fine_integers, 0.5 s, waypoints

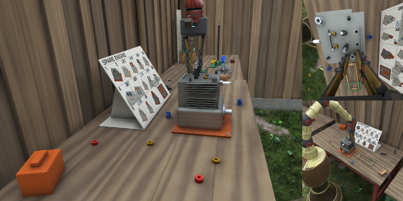R 571 -116 204, 0 -1 -100, 100 -4 0, 21. Base. Camera 446 755 381, 32 -89 -33, -95 -31 -7
57115,-11598,20352,22676,21726,-109,2141,0,0,0

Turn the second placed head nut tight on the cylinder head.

57051,-11625,20441,15205,27524,-18,845,8,5,2
